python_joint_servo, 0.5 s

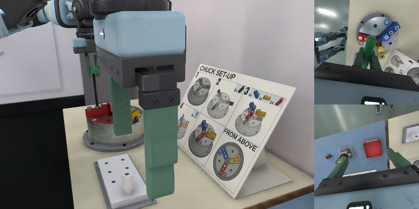R joints 4 113 16 125 -66 85 -142, 312 -388 300, 0 0 -100, 0 100 0, 110. L joints 126 63 -108 125 -77 88 152, 353 282 254, 1 -1 -100, 100 3 1, 17. Torso joints 510. Base. Camera 255 -598 413, 34 89 -31, 93 -36 -2
right.servo_j([0.066, 1.970, 0.275, 2.181, -1.152, 1.475, -2.477])
right.gripper.move(0.110)
left.servo_j([2.207, 1.100, -1.884, 2.188, -1.342, 1.531, 2.650])
left.gripper.move(0.017)
torso.move(0.510)
base.move(0.000, 0.000, 0.000)

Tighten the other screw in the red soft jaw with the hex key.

left.servo_j([2.190, 1.102, -1.878, 2.190, -1.352, 1.529, 2.553])
left.gripper.move(0.000)
